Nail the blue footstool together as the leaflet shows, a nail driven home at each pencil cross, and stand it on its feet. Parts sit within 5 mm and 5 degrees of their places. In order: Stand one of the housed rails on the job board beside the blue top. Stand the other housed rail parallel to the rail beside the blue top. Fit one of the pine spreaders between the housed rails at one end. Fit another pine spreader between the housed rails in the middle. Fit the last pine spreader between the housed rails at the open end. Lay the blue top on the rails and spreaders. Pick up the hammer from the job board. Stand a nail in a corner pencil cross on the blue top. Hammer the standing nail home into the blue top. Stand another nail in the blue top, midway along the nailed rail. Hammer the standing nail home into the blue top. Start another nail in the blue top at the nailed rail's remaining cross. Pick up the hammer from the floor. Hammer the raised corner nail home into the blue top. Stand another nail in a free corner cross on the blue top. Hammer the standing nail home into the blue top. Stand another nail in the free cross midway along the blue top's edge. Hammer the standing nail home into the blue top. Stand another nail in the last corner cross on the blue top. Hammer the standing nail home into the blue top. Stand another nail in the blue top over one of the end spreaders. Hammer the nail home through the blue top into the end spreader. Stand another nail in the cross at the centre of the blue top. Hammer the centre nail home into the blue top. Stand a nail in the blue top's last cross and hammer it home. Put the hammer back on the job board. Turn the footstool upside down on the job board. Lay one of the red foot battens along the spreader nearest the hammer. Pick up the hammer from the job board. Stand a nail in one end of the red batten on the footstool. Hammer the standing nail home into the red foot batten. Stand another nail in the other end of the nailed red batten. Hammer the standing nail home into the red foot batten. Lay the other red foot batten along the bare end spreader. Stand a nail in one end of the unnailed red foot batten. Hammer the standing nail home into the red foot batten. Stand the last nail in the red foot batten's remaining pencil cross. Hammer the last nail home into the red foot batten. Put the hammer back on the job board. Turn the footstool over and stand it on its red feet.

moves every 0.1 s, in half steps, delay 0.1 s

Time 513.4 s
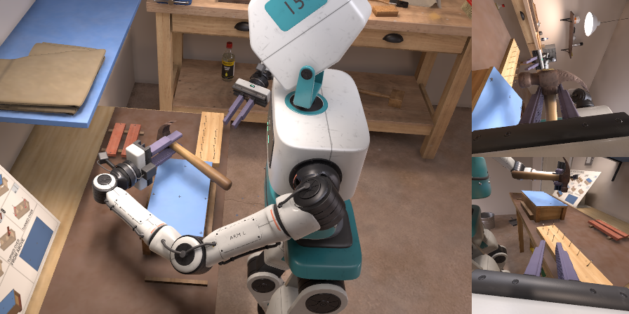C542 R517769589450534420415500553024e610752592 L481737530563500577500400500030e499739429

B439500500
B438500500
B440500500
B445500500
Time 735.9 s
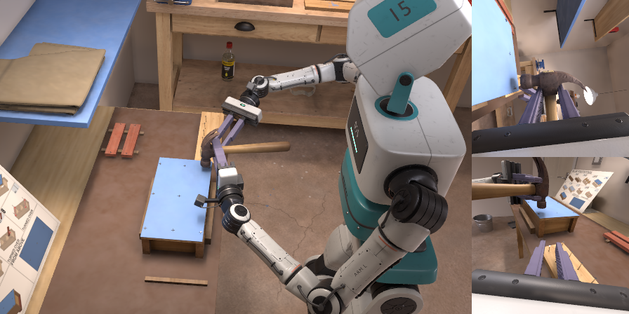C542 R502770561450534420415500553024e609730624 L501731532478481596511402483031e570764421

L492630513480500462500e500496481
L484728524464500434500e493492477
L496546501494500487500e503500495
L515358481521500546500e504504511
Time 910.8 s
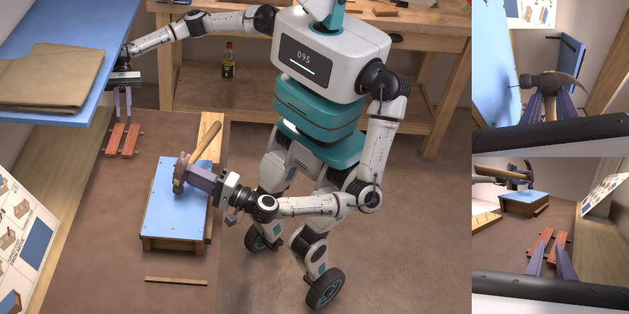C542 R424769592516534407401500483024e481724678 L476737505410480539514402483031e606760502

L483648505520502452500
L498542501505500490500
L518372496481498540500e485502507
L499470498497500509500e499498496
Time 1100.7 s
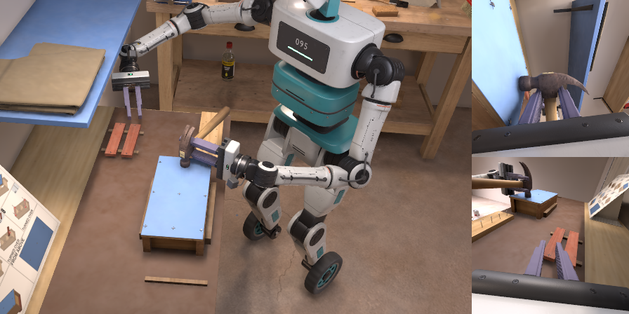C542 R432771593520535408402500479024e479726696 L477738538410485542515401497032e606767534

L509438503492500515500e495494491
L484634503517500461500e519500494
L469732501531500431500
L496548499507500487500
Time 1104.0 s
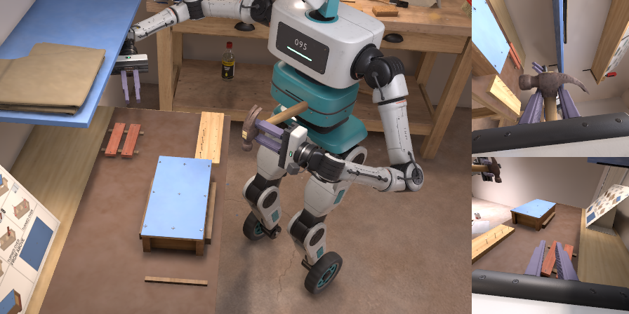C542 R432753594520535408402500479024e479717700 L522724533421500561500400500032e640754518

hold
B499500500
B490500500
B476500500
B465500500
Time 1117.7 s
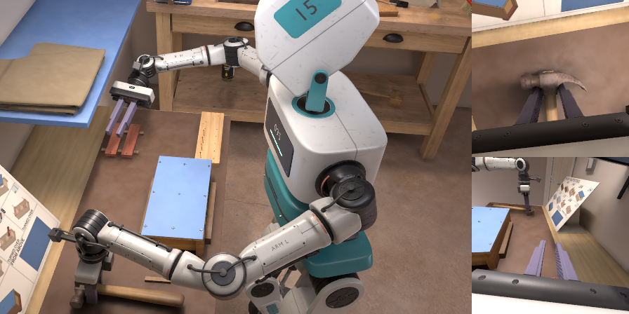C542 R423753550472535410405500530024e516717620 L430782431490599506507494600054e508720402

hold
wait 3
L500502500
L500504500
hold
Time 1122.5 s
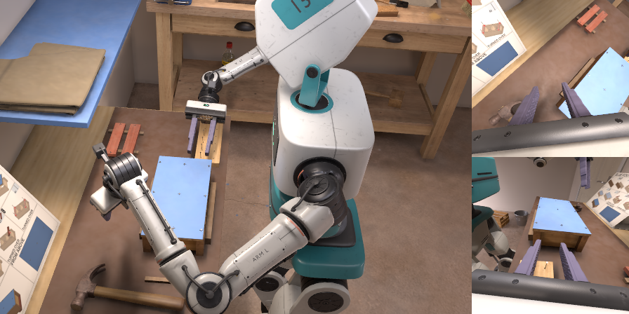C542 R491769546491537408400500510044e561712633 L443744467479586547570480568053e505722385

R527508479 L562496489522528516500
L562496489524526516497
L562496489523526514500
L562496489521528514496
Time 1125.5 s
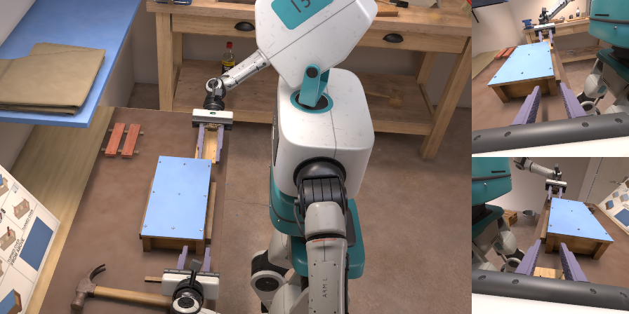C542 R496770542495538408400500505044e561714632 L492770457505537593600500495045e557733367

R497514471 L507512536
R499510477 L505512530500498500500
R500508479 L503510524
R499508484 L502508518
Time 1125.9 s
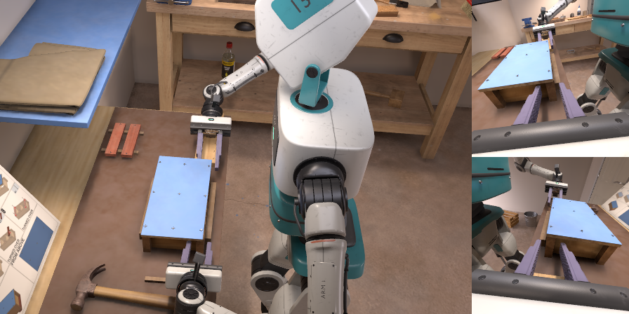C542 R496773536497537407400500504044e559719631 L493773464504538593600500496041e557736369

R499504490 L499504511
hold
hold
R500500500500498500460 L503500501500500500460
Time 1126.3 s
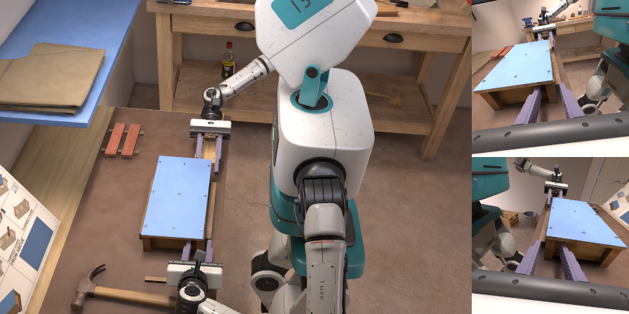C542 R496774534497537407400500504044e559720631 L493774466503538593600500496041e557737369

R500500500500498500460 L501500502500500500460
R500500500500500500460 L501500502500500500460
L501500502500500500463
R500500500500500500478
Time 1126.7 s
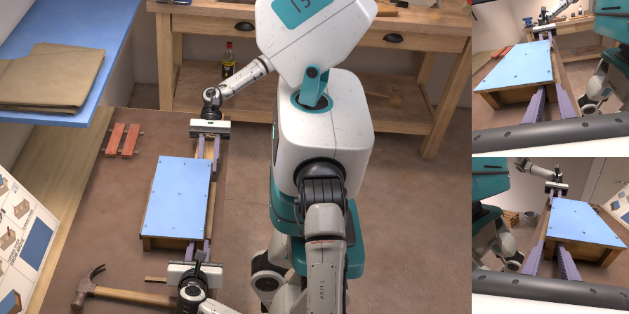C542 R496774535497537407400500503020e559720631 L493774466503538593600500496019e557737369

hold
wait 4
R498484501 L501484502
R498468501 L501468502e494478489
R498458501 L498456501
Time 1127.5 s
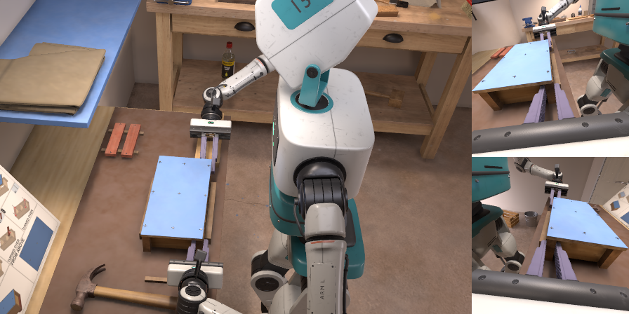C542 R496772535498537407400501503020e559718631 L493772466503538592600498497019e556735368

R499458498 L500456500501502502500
R499460498499500496500 L499460498501502496500
R499462496500500485500 L501464496500502487500
R498462494499500477500 L499460492500502479500
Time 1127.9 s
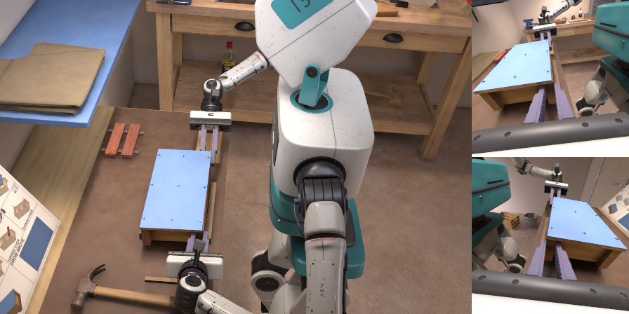C542 R496763534499537407400505503020e558715632 L493763466505538592600494497019e554731366

R497458490497500471500 L497456490499502471500
R495456491498500467500 L495456491499502469500
R493456492498500467500 L495456491500502468500
R493458490497500465500 L493458490500502468500
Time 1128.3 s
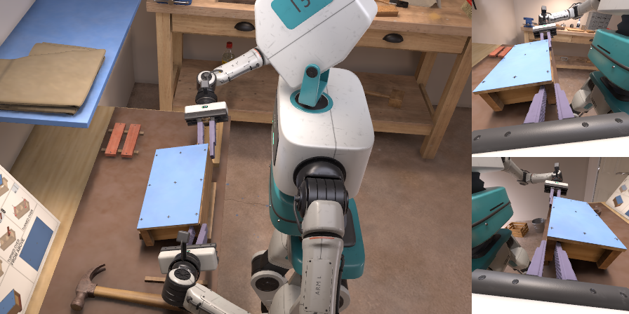C542 R495755533508536407404529503020e554717631 L492754464514537592596471497019e548729366

R491460490497500465500 L491460490499502469500
R491462490495500466500 L491462490499502469500
R491464490495500466500e470508491 L489464491500502468500
R489464491497502465500 L489466491500502468500
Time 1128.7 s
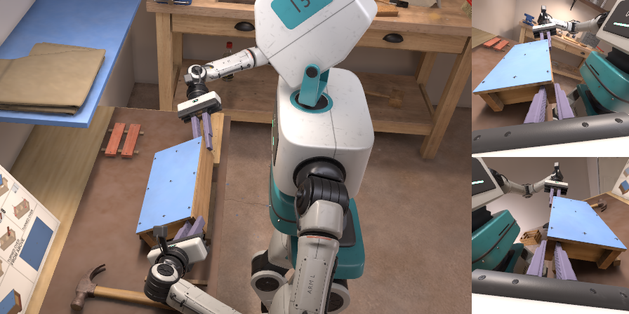C542 R493747530517531407416554503020e547721629 L490746462524533591584446497019e540729368

R485468492497502465500 L487468492500500468500
R484472490497500465500 L485472492500500468500
R482474491497502465500 L482474491500500468500
R484478490497502465500 L482478491500502466500
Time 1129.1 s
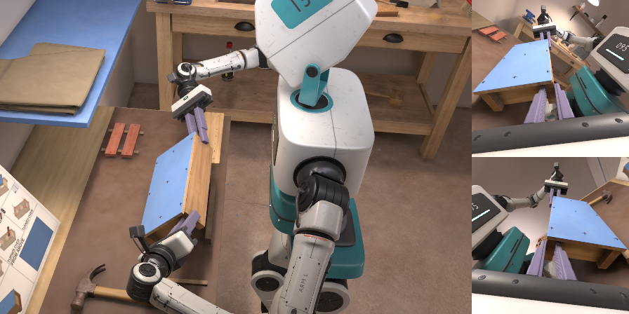C542 R490740528525525406433575503020e539723625 L487740460532526591567425497019e534731371

R482482491497502465500 L482480491500500466500
R481484491497502465500 L483484493500500468500
R481486491497502465500 L482488491500500468500
R481490491497502465500 L481492491500500466500
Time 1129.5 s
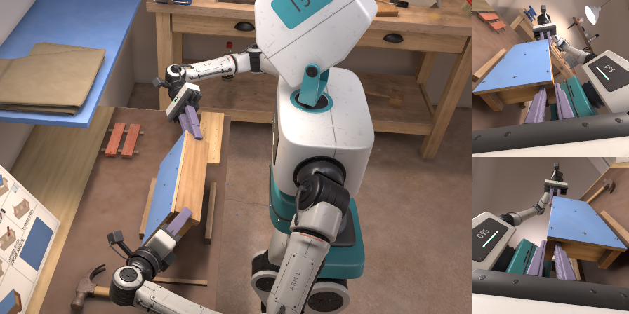C542 R486737526530516406456590502020e533726622 L483737458538517591544410498019e528733374

R481498491497502465500 L481498491500500466500
R481506491497502465500 L481506491500500466500
R481514491497502465500 L481514491500500466500e481506514
R481516491498502467500 L481516493499500469500
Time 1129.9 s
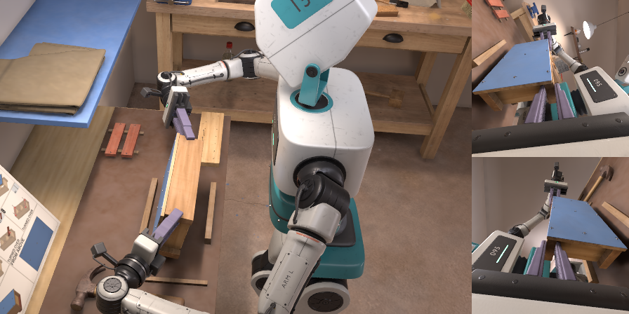C542 R482737524533507406482598501020e528730617 L478737456542507591518402499019e523734378

R483516493497502471500 L484516495500500473500
R490520495498504482500 L491520497501500483500
R495526497499504492500 L497526499500500494500
R498524501 L500524500
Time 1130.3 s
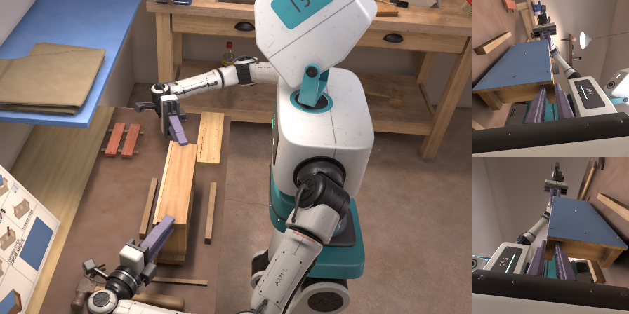C542 R479742523533500406499600500020e526733614 L475742455543500590501400500019e520737381

R500522500499502498522 L502522499500498500522
L502512499
L500504500500500500500
R499502498
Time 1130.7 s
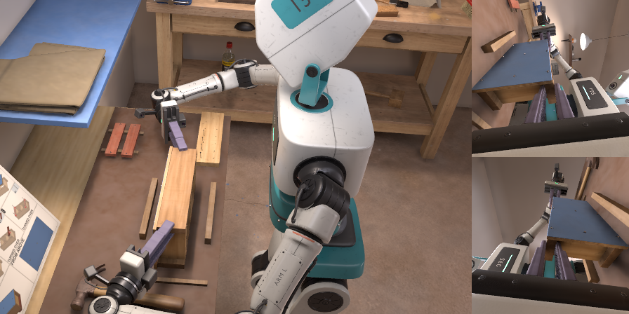C542 R479746523533499405500600499020e526734613 L475745455542500591500400500019e520737381

hold
R501504497 L500502500
hold
hold
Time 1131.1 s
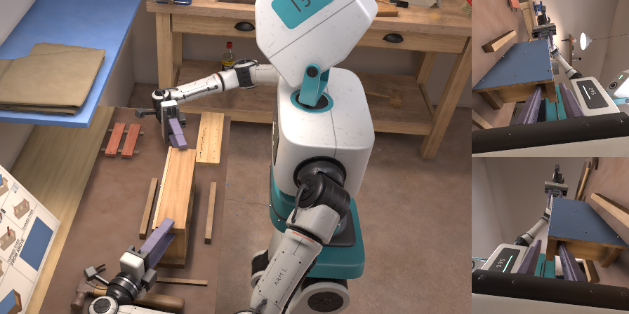C542 R478746524532499405500600499042e526734614 L475746455542500591500400500041e520738382

R501502497500506500500 L500500500500492500500
R502502499502514499500 L502500499500484500500
R503500501502524499500 L503500497500476500500
R501500502500530500500 L501498497500470500500
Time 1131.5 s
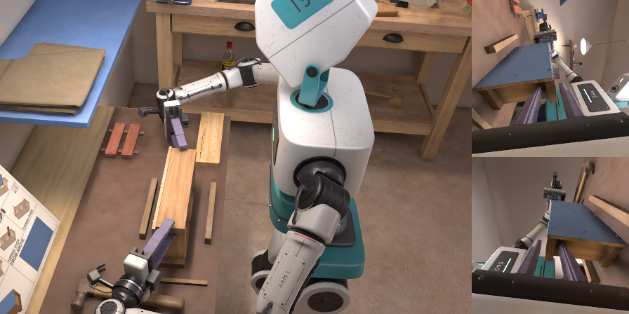C542 R478746523522500402500600500042e532733618 L476746455532500595500400500041e527737377

R501500504498532501500 L499498498500466500500e574492462
R502500506500532500500 L499500498500464500500e578496469
R501500504500534500500 L500500500500466500500e576492474
R501500502498534501500 L501498504500466500500e575490478
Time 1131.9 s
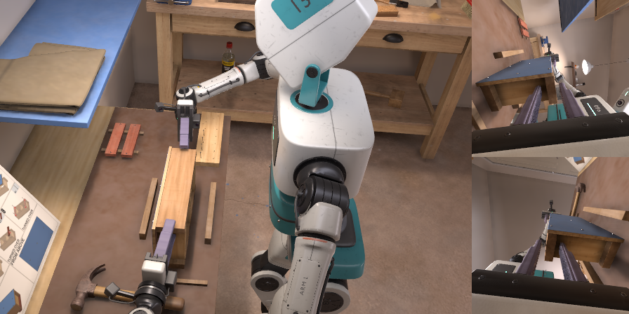C542 R479746524497500400500600500042e546729625 L476746455507501600500400501041e543735370

R500500500498534501500 L502500506500466500500e575494485
R499500498500534500500 L502500506500468500500e571498492
R501500497499532498500 L501500504500474500500e561508502
R501500497499530498500 L501500504500480500500e549516510
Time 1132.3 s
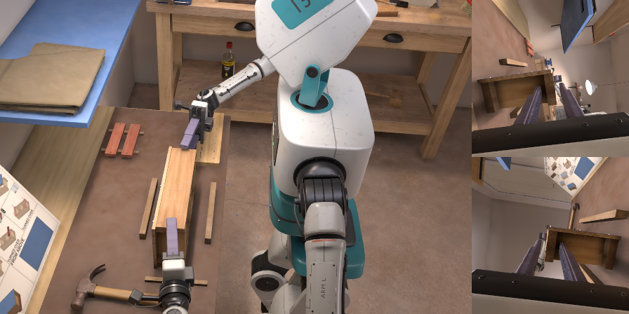C542 R479746524472499404500600499042e557723629 L476745456483501599500400501041e558734368

R499500498500526500500 L501500502502490499500
R500502500500520500500 L501500502502498499500
R500502500500510500500
R500500500
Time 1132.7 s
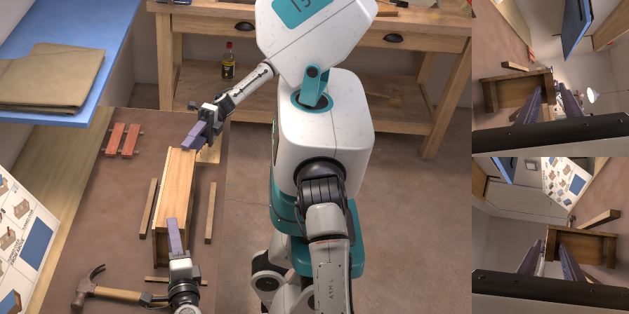C542 R479746524459500409500600500042e562722630 L476745456478501598500400501041e562736369

hold
R500500500500500500460 L501500504500500500460
R500500500500500500460 L501500504500500500460
R500500500500500500460 L501500504502500499460
hold
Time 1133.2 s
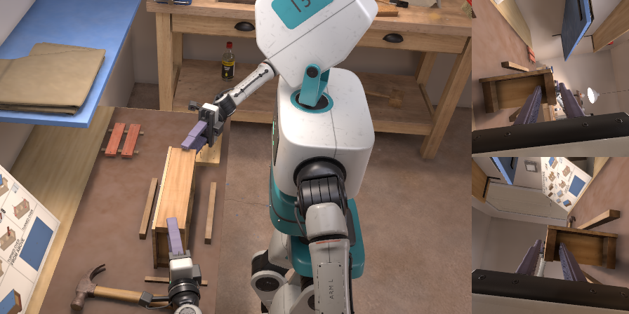C542 R479746524458500409500600500042e562722630 L476745456478501598500400501040e562736369

L501498504502502499470
R501498497498500501478 L501502502
hold
hold
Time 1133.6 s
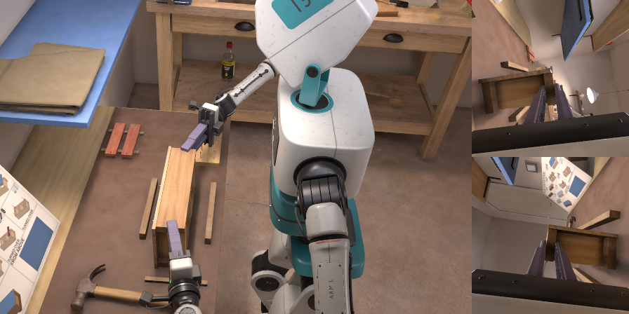C542 R479746524458499409500600499020e562722630 L476745456478501598500400501019e562736369

hold
hold
R499482498499500498500 L501484502e501504502
R499466498501500496500 L498466501501500496500e501506504
R492458496500500487500 L493460498500500487500e494500500
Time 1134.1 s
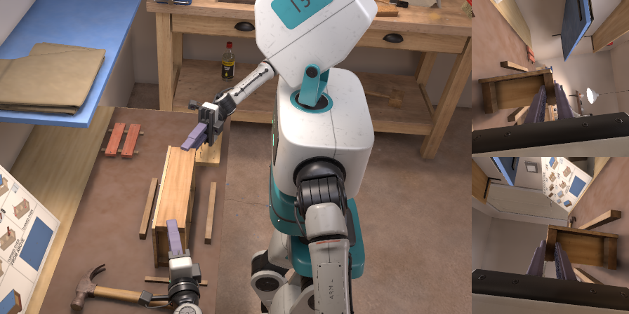C542 R479743524458500409502600499020e562719631 L475742456478501598498400501019e562736369

R487466492499498477500 L488466495499500477500e486494496
R480472490497498470500 L481470493497500471500e479488492
R480476490497498465500 L479472492498500467500e474484491
R480482490497498465500 L481480491497500465500e472484492
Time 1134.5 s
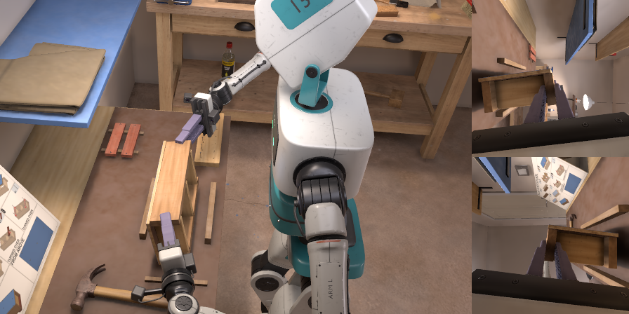C542 R475737522460508409524597498020e557714632 L472736454479508597476403502019e558734367

R480490490497498463500 L481488491499500465500e471486495
R480498490497498463500 L479496492499500465500e470482493
R480502490497500463500 L479500492499500465500e469486495
R482508489497500463500 L481506491497498465500e473496500
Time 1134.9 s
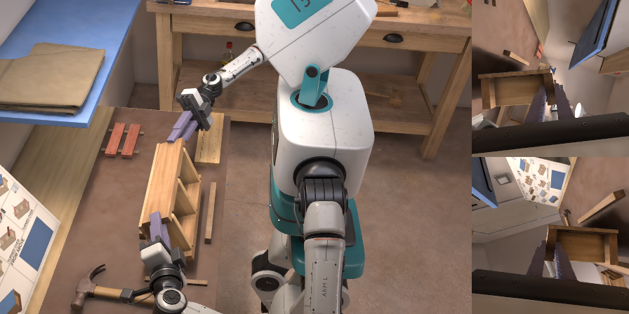C542 R470736520463517409549587497020e550712631 L467735452482514597451413504019e552730366

R482510489497498463500 L482508491499498465500
R482514489497498463500 L482514491499498463500
R482518489497500463500 L483516493499500463500
R484522490497500463500 L483520493499500463500
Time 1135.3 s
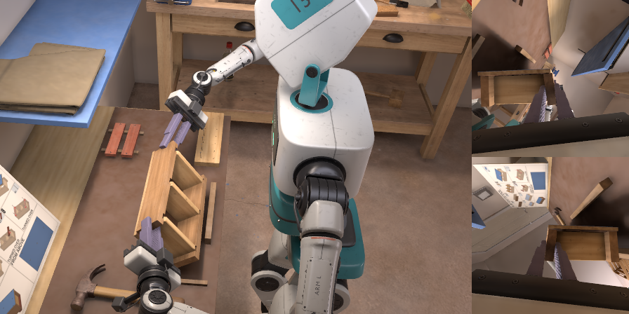C542 R466740518470525408571570496020e542712630 L463738450486521597429430505019e545729366

R486522490497500463500 L485522492499498463500
R488526489498500461500 L487526492499498463500
R488530489498498461500 L487528492497498463500
R488532489497500463500 L487530492497498463500
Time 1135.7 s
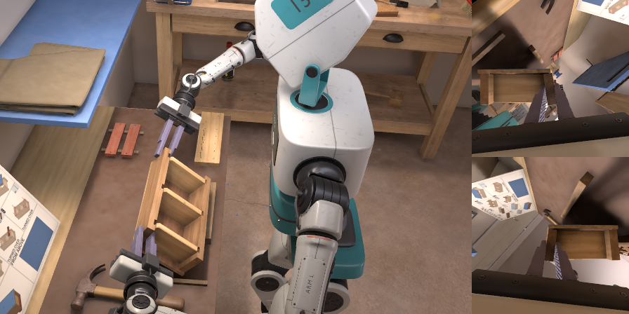C542 R463746516478530407588548495020e534713626 L460744448492525596412452505019e539729368

R490532488499500463500 L489532491497498463500
R492528488499500463500 L491530490499498463500
R492524488498500461500e462496480 L491526490499498463500
R493522490498500461500 L491522492497498463500
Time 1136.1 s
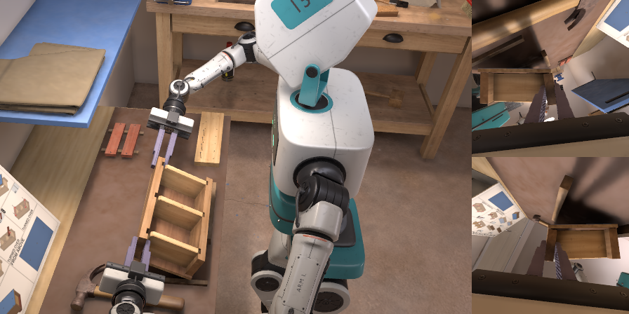C542 R461753513487534407597522495020e526714622 L458751445499528596403478506019e533731371

R493520490497500463500 L491520492497498465500
R495518491499500469500 L494518494499498471500
R498510494498500475500 L496512495499498477500
R501504496
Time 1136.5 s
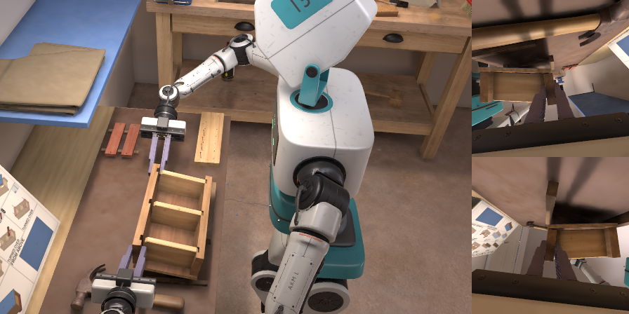C542 R460757511495534406600501495020e521714619 L456755443505529596400500505019e528732373

R502500499500500494500 L498500501501500496500
R502498499
L501498502499498498500
hold
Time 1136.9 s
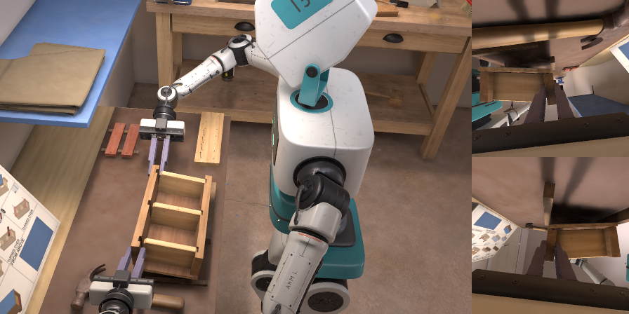C542 R459757511496534406600499495020e520714618 L456755443505529595400501505019e527732374

hold
hold
hold
hold
hold
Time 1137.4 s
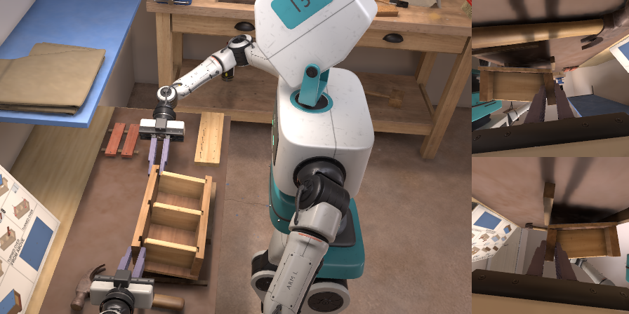C542 R460757511496534406600499495020e520714618 L456755443505529595400501505019e528732374

R500514500499500492500 L501514502500500494500
R500528500498500488500 L499528503498500488500
R504528499498500488500 L503528501498500488500
R506518498499500492500 L506518500499498492500
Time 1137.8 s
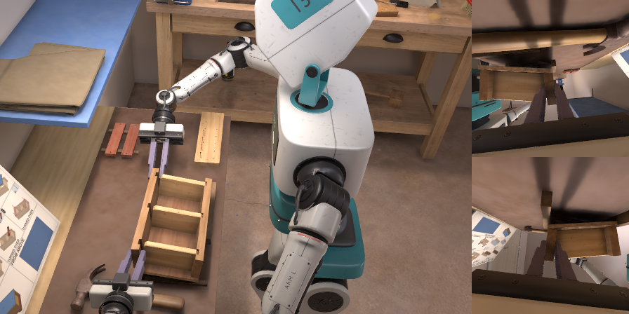C542 R460762511498534406600494495020e520717617 L456760444507530595400506505019e526733375

R506508498 L507510502
R504502499499500496500 L503502501
hold
hold
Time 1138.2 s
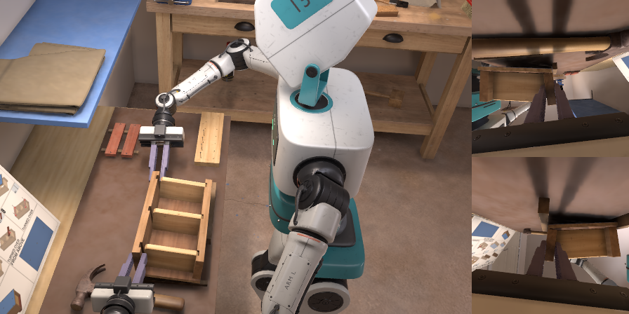C542 R460764511498534406600493495020e519717617 L456761444506530595400507504019e527734375

hold
R504498499
R504502499500498494500 L503502501500500494500
R502506499499498492500 L501508502499500492500
R502510499499500490500 L501510502499500492500
R504510499499500490500 L503510501499500492500
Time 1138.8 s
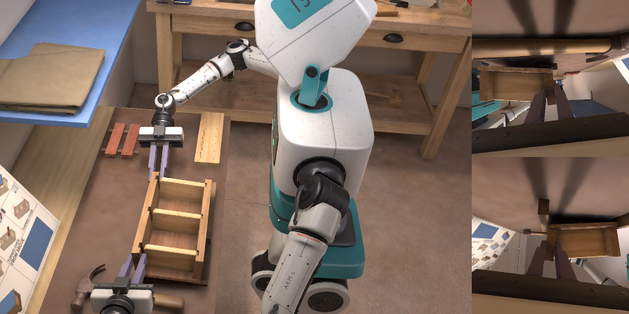C542 R460765512499534406599490495020e519718616 L456762444507529595401510504019e526734376

R506508498499500498500 L504510501499500498500
R508508499500500506500 L507510502500500506500
R508508499501498510500 L509508501501500510500
R508508499500498513500 L509510501500500513500
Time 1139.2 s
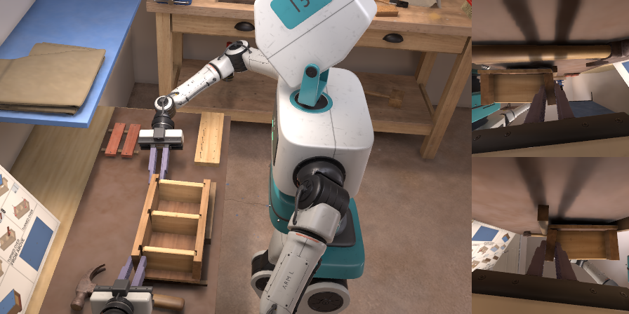C542 R460767512498534406600493495020e519719616 L456764444506530595400507504019e527735376

R508508499500500513500 L509508501500500515500
R508510498500500513500 L509508501500500513500
R506510498499498504500 L506510500
R504512499499498498500 L504512501500500500500
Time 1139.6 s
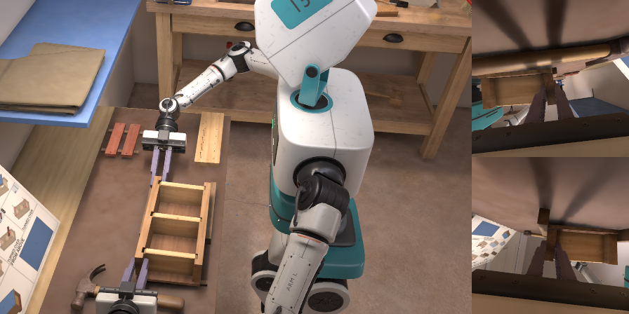C542 R461769511494534406600502495020e521720617 L457766444503529596400498504019e529736375

R502514499500498494500 L503514501499500496500
R502514499 L503512503498502494500
R504510501499498496500
hold
